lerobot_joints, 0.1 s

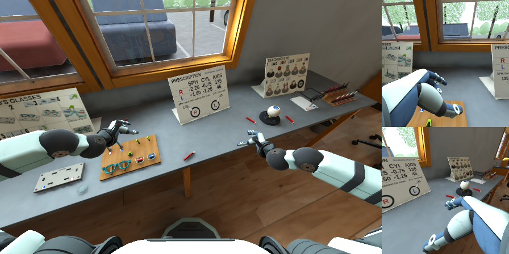R joints 102 79 67 135 34 48 2, 491 -256 153, 51 52 -68, 71 -70 0, 81, tips 13 -10 103, 20 88 105, 5 89 105, -8 34 56. L joints 144 69 37 136 46 38 23, 498 263 220, 52 -52 -68, -71 -71 0, 37, tips 13 -5 105, 13 -73 106, 5 -36 62, -8 -34 55. Torso joints 737. Base. Head 0 49. Camera 130 3 647, 66 0 -75, 0 -100 0
{"right_j1.pos": 101.7, "right_j2.pos": 79.2, "right_j3.pos": 66.9, "right_j4.pos": 134.7, "right_j5.pos": 33.8, "right_j6.pos": 47.9, "right_j7.pos": 2.1, "right_grip.pos": 100, "right_thumb_x.pos": 13.2, "right_thumb_y.pos": -10.1, "right_thumb_z.pos": 103.4, "right_index_x.pos": 20.3, "right_index_y.pos": 88.2, "right_index_z.pos": 104.6, "right_middle_x.pos": 5.1, "right_middle_y.pos": 88.8, "right_middle_z.pos": 105.4, "right_ring_x.pos": -8.1, "right_ring_y.pos": 33.9, "right_ring_z.pos": 55.6, "left_j1.pos": 144.4, "left_j2.pos": 69.1, "left_j3.pos": 37.1, "left_j4.pos": 135.9, "left_j5.pos": 46.1, "left_j6.pos": 37.6, "left_j7.pos": 23.3, "left_grip.pos": 46, "left_thumb_x.pos": 12.9, "left_thumb_y.pos": -5.1, "left_thumb_z.pos": 104.8, "left_index_x.pos": 13.0, "left_index_y.pos": -72.6, "left_index_z.pos": 105.6, "left_middle_x.pos": 5.4, "left_middle_y.pos": -36.4, "left_middle_z.pos": 62.1, "left_ring_x.pos": -8.3, "left_ring_y.pos": -33.8, "left_ring_z.pos": 55.4, "t1.pos": 736.6, "forward.pos": 0.0, "left.pos": 0.0, "turn_left.pos": 0.0, "pan.pos": 0.0, "tilt.pos": 48.7}

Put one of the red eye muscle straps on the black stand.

{"right_j1.pos": 101.6, "right_j2.pos": 79.5, "right_j3.pos": 66.9, "right_j4.pos": 134.5, "right_j5.pos": 33.4, "right_j6.pos": 47.6, "right_j7.pos": 1.6, "right_grip.pos": 100, "right_thumb_x.pos": 13.1, "right_thumb_y.pos": -10.3, "right_thumb_z.pos": 103.7, "right_index_x.pos": 20.7, "right_index_y.pos": 88.2, "right_index_z.pos": 104.8, "right_middle_x.pos": 5.1, "right_middle_y.pos": 88.6, "right_middle_z.pos": 105.4, "right_ring_x.pos": -8.1, "right_ring_y.pos": 34.4, "right_ring_z.pos": 55.0, "left_j1.pos": 144.2, "left_j2.pos": 68.5, "left_j3.pos": 37.2, "left_j4.pos": 135.9, "left_j5.pos": 46.2, "left_j6.pos": 37.7, "left_j7.pos": 23.9, "left_grip.pos": 45, "left_thumb_x.pos": 12.9, "left_thumb_y.pos": -5.2, "left_thumb_z.pos": 104.8, "left_index_x.pos": 13.0, "left_index_y.pos": -72.7, "left_index_z.pos": 105.6, "left_middle_x.pos": 5.4, "left_middle_y.pos": -36.4, "left_middle_z.pos": 62.2, "left_ring_x.pos": -8.3, "left_ring_y.pos": -33.8, "left_ring_z.pos": 54.6, "t1.pos": 736.6, "forward.pos": -14.1, "left.pos": 39.7, "turn_left.pos": 0.0, "pan.pos": -0.1, "tilt.pos": 48.7}
